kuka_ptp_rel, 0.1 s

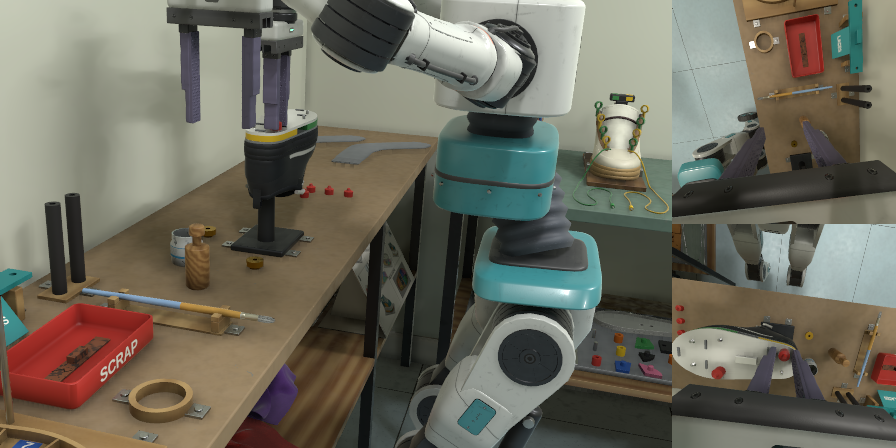R joints 109 -3 -90 76 -71 93 -99, 412 90 236, 0 0 -100, 2 100 0, 29. L joints 120 69 -93 104 108 -111 -52, 392 362 291, 0 0 -100, 100 -1 0, 70. Torso joints 346. Base. Camera -19 1282 485, 24 -91 -32, -96 -27 4

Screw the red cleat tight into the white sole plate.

R: PTP_REL {A1 -0.27, A2 -0.14, A3 0.39, A4 -0.04, A5 -0.45, A6 0.62, A7 -5.96}
R: GRIP(0.4)
